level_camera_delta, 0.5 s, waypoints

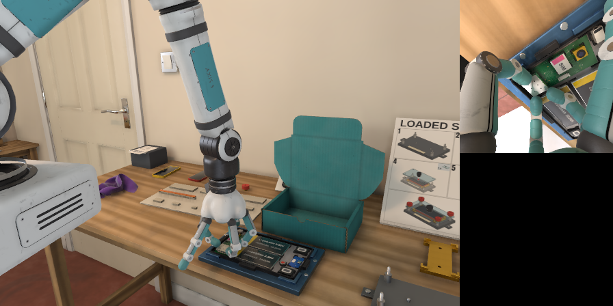R -26 421 672, 0 100 0, 85 0 -53, 30, tips 0 -23 132, 106 -35 134, 13 18 133, -14 18 132, -110 -35 132. Base. Camera 442, -1 27 96, 100 4 0

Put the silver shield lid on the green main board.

R500500500500500500505t500498500i503499498m502502500r499502500l499499499 B500500500
